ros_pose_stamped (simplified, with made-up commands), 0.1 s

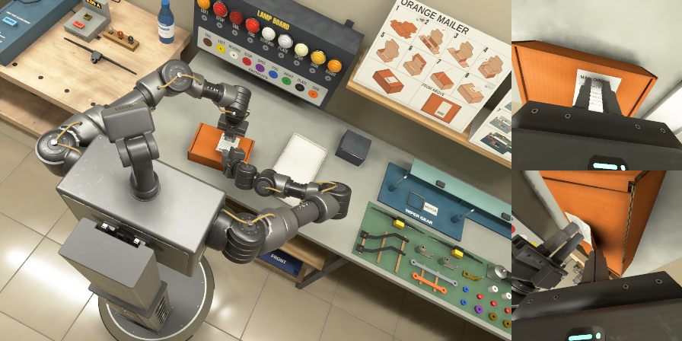R 471 -65 101, 58 58 -58, -66 -8 -75, 0. L 552 -51 83, 1 0 -100, 13 -99 0, 20. Base. Camera -244 -242 1369, 48 3 -88, 38 -91 18
right_pose: {position: {x: 0.4711, y: -0.0655, z: 0.1007}, orientation: {x: -0.732, y: 0.504, z: -0.084, w: 0.452}}
right_gripper: {position: 0.0002}
left_pose: {position: {x: 0.5524, y: -0.0510, z: 0.0826}, orientation: {x: -0.998, y: -0.066, z: -0.004, w: 0.000}}
left_gripper: {position: 0.0202}
base: {forward: 0.0000, left: 0.0000, turn_left: 0.000}

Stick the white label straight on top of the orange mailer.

right_pose: {position: {x: 0.4711, y: -0.0655, z: 0.1002}, orientation: {x: -0.732, y: 0.504, z: -0.082, w: 0.451}}
right_gripper: {position: 0.0000}
left_pose: {position: {x: 0.5528, y: -0.0509, z: 0.0768}, orientation: {x: -0.998, y: -0.066, z: -0.002, w: 0.000}}
base: {forward: 0.0001, left: 0.0000, turn_left: 0.000}
